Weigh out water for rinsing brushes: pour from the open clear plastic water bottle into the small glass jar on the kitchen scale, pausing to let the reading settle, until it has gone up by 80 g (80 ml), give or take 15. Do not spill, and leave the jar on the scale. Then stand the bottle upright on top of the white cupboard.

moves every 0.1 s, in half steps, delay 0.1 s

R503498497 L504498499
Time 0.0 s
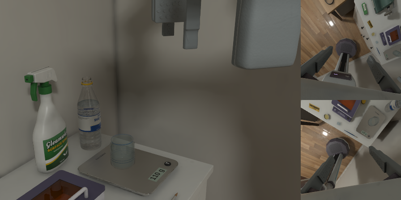C522 R512531402500600500473500596104e569458427 L507508296500600500473500596104e578443276

R501498499
R497502500499500501500
R487508504493500504500e497508508
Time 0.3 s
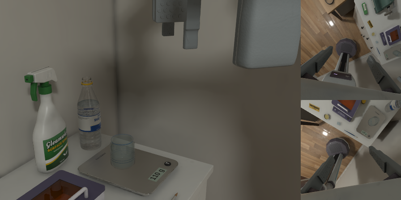C522 R512531402500600500473500596104e569458428 L507508296501600500473500596104e578443276

R476514507489500506500e500512514 L501500499
R464520512486500508500e500516517
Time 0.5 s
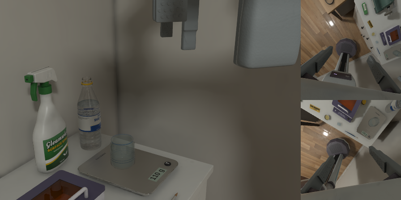C522 R510533403499600497473503596104e569459429 L507508296501600500473500596104e578443276

R454526519481500512500e500520523
R443530528479500515500e500526528
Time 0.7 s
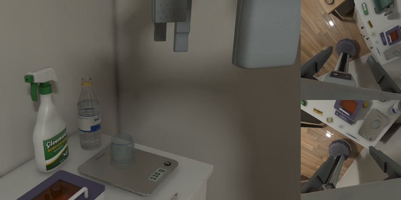C522 R507534404497600493473506596104e569460430 L507508296500600500473500596104e578443276

R436536537477502520500e501532533 L504498499
R430542549478504524500e501538535
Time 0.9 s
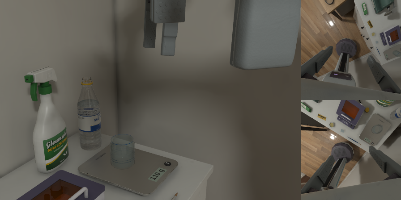C522 R502537406492599486472512595104e569462432 L507508296501600500473500596104e578443276

R426546561478506527500e501542538
R424552574481508529500e499546540
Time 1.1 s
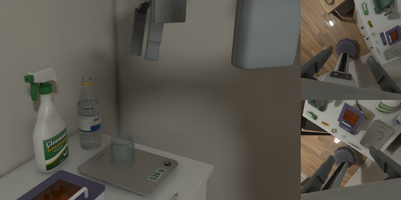C522 R493543413483596476472518594104e569468438 L507508296501600500473500596104e578443276

R427558588484512532500e502548540
R435560600488514534500e504550538
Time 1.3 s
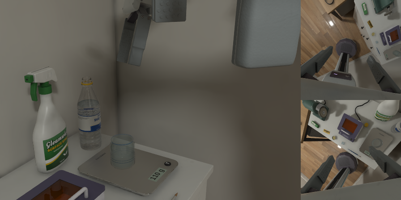C522 R485549421473592471473522594104e569472441 L507508296500600500473500596104e578443276

R445564610494514534500e502552537
R456568615500514534500e501556535
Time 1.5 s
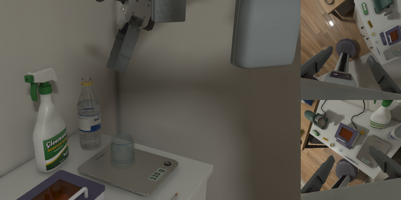C522 R478555431462587468475523594104e570477445 L507508297501600500473500596104e578443276

R467570618502514531500e501556533
R482566616507514530500e502554528
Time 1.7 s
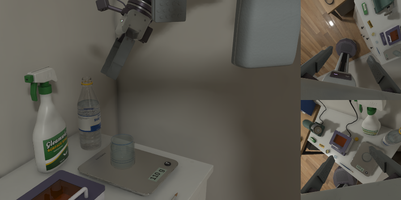C522 R474562443451582470477521595104e570483448 L507508297501600500473500596104e578443276

R493564613510514527500e503550525
R503560603512512524500e500546523
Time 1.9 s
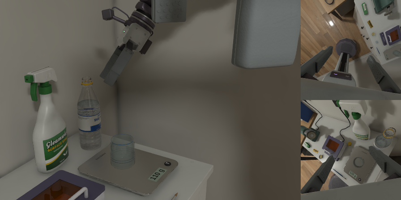C522 R472569454443578474479517596104e570488451 L507508297501600500473500596104e578443276

R510554591512510521500e497544520
R515546578512508519500e498540516
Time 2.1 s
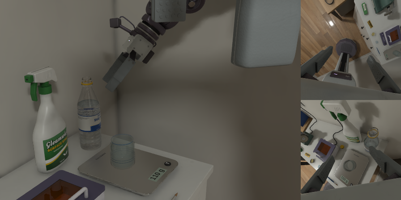C522 R472575465436574479482511598104e570491453 L507508297500600500473500596104e578443276

R516538565511506514500e498536513
R515530550511504511500e497530511
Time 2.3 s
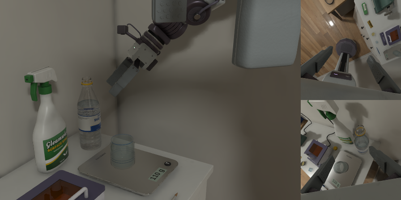C522 R474580472431571484484506598104e570495454 L507508296501600500473500596104e578443276

R514522537510502507500e497524508
R511514523507502504500e496514504
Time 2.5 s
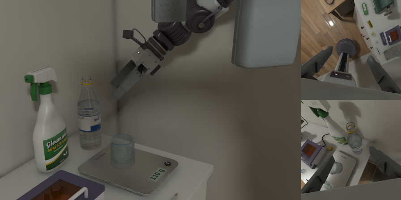C522 R475583477429569487484502599104e570497455 L507508297500600500473500596104e578443276

R507504513
hold
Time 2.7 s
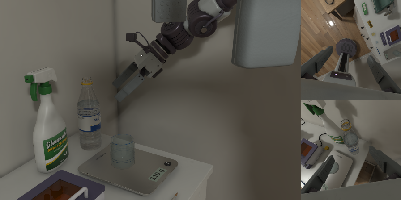C522 R476584479428569488485501599104e570497455 L507508297501600500473500596104e578443276

hold
hold
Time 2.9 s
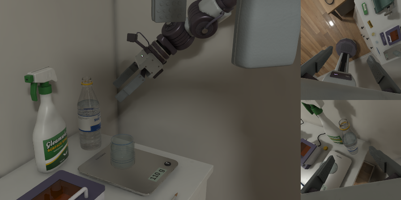C522 R476584479428568489485500599104e570497455 L507508296501600500473500596104e578443276

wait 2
R504496496
R506494497
hold
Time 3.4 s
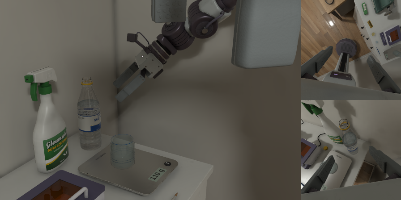C522 R476584479428568489485500599104e571497455 L507508297501600500473500596104e578443276

hold
hold
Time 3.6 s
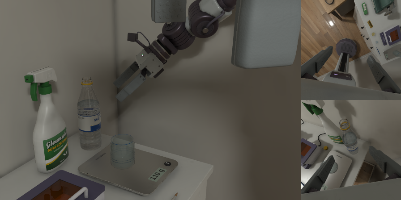C522 R476584479428568489485500599104e571497455 L507508296501600500473500596104e578443276

R494506497500500500488
R483516494
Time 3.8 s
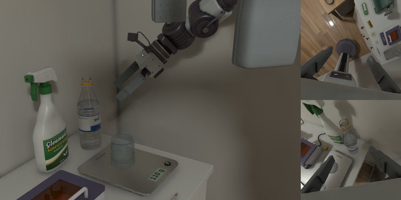C522 R476584479428568489485500599104e571497455 L507508296501600500473500596104e578443276

R466530491
R453542490
